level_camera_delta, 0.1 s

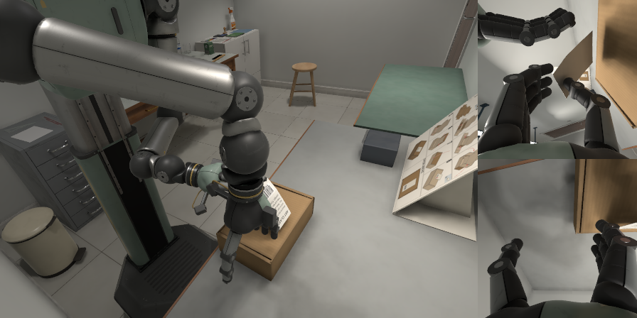R -21 452 319, -4 100 -6, 58 8 81, 118, tips 0 -68 145, 23 67 147, 0 67 147, -23 67 147. L 8 419 461, 95 11 -30, 4 89 45, 18, tips 0 19 145, 23 -15 147, 0 -16 146, -23 -16 147. Base. Camera 1388, -5 58 81, 100 9 0

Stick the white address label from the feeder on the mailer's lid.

R500500500500500500501t500499500i500500500m500500500r500501500 L499506501500500500499t500500500i500500500m500499500r500500500 B500500500
